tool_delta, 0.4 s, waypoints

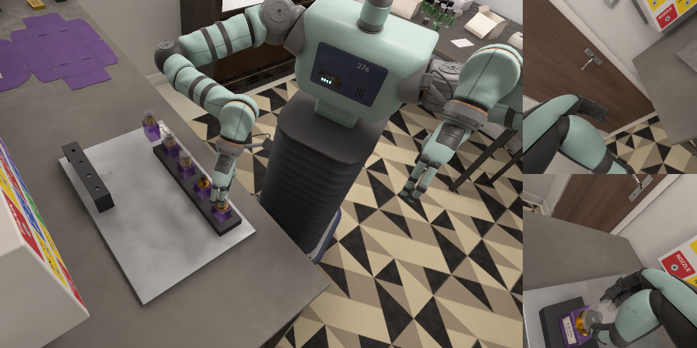R -2 665 462, 0 100 0, -35 0 -94, 25, tips 13 19 104, 20 57 105, 5 57 105. L 338 429 373, 0 100 0, 50 0 87, 81, tips 13 10 103, 18 -89 104, 3 -90 105. Base. Camera 784, 11 77 63, 99 -14 0

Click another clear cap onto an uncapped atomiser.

R500500510500500500485t501514497i499493498m500492497 L500500500500500500500 B500500500
